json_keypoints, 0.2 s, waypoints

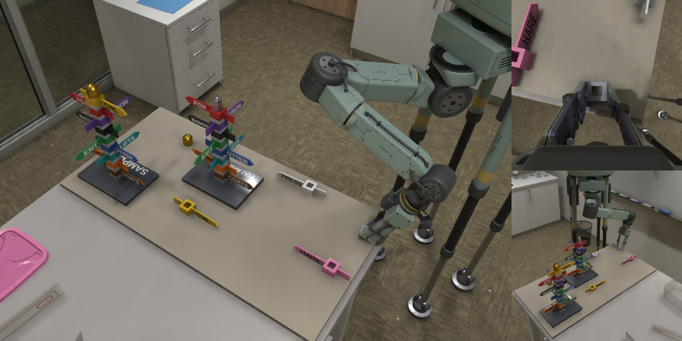R 525 167 796, 30 -32 -90, -73 -68 0, 33. Base. Camera 1128 726 1802, -30 -63 -72, -90 43 0
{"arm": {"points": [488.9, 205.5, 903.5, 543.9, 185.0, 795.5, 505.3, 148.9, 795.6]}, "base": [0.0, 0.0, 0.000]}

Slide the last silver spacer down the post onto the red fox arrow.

{"arm": {"points": [496.8, 191.8, 942.4, 548.7, 168.3, 834.5, 516.5, 138.2, 834.6]}}
